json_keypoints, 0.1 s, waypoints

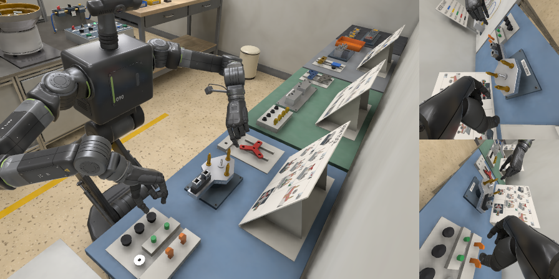R 489 -276 997, 41 -11 -91, 26 96 0, 22, tips 15 21 124, 15 73 125, 6 44 74, -10 41 66, -21 39 60. L 516 121 997, 34 13 -93, -37 93 0, 30, tips 15 -16 125, 15 -78 126, 7 -43 69, -10 -40 62, -22 -40 56. Base. Camera 847 -593 1613, -42 66 -63, 81 58 7
{"right": {"points": [440.3, -263.4, 1105.4, 483.9, -296.9, 996.7, 495.0, -256.0, 996.8], "thumb": [15.1, 20.8, 124.4], "index": [15.2, 72.7, 125.2], "middle": [6.2, 43.6, 74.0], "ring": [-9.7, 40.6, 66.1], "little": [-21.5, 39.1, 59.8]}, "left": {"points": [476.0, 105.2, 1108.7, 507.1, 144.0, 996.7, 525.6, 97.9, 996.9], "thumb": [14.9, -16.1, 124.7], "index": [14.7, -78.1, 125.8], "middle": [6.7, -43.4, 68.9], "ring": [-10.2, -40.2, 62.0], "little": [-21.8, -39.6, 55.8]}, "base": [0.0, 0.0, 0.000]}

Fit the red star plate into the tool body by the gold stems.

{"right": {"points": [440.5, -262.7, 1105.4, 484.0, -296.5, 996.7, 495.3, -255.3, 996.7], "thumb": [15.3, 20.2, 123.9], "index": [15.0, 72.9, 125.2], "middle": [6.1, 43.6, 74.1], "ring": [-9.7, 40.6, 66.2], "little": [-21.3, 39.1, 59.9]}, "left": {"points": [490.3, 185.4, 1080.6, 516.8, 231.9, 966.2, 533.9, 155.2, 966.0], "thumb": [14.8, 3.8, 124.8], "index": [14.7, -96.8, 125.9], "middle": [5.8, -43.5, 73.5], "ring": [-10.2, -40.3, 65.3], "little": [-21.4, -39.9, 58.1]}, "base": [0.0, 0.4, -0.001]}
